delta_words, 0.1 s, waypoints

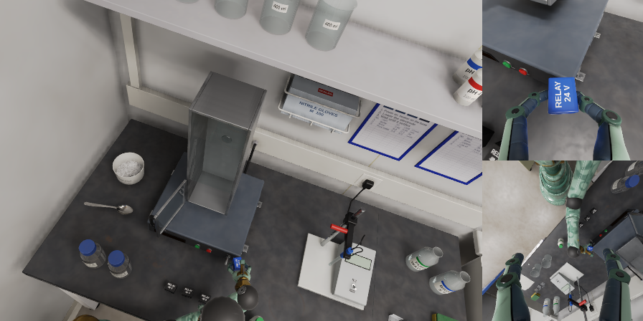R 59 684 61, 0 100 0, -46 0 89, 83, tips 0 -50 96, 0 49 97. L 173 1079 305, -6 67 74, 100 0 7, 22, tips 0 16 96, 0 -17 96. Camera 1208, 14 82 55, 99 -17 0

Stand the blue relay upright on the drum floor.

R right 0 tipaway 0 L left 32 up 20 away 42 cw 6 close 14t500480491i500529485
